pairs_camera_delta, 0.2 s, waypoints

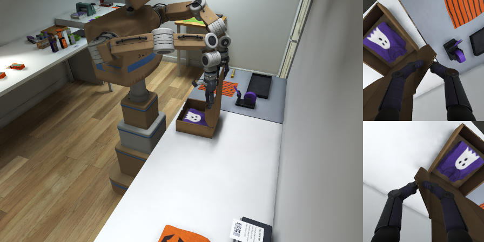R 136 -80 1183, 2 83 56, -19 -55 81, 0, tips 0 -12 147, 0 5 146. L 234 -247 1383, 8 73 68, 79 -47 40, 2, tips 0 12 147, 0 -6 146. Base. Camera 947, 0 -76 -64

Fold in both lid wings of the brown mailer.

R: position x=-3 y=-5 z=+6 rotation rx=+2.2 ry=-1.2 rz=+0.0 thumb thumb_x=+0 thumb_y=+11 thumb_z=-4 index index_x=+0 index_y=-6 index_z=-3 | L: position x=-9 y=+2 z=-3 rotation rx=-0.9 ry=-4.5 rz=-1.1 grip=-2 thumb thumb_x=+0 thumb_y=-12 thumb_z=-4 index index_x=+0 index_y=+6 index_z=-2 | base forward=+0 left=+1 turn_left=+0.0
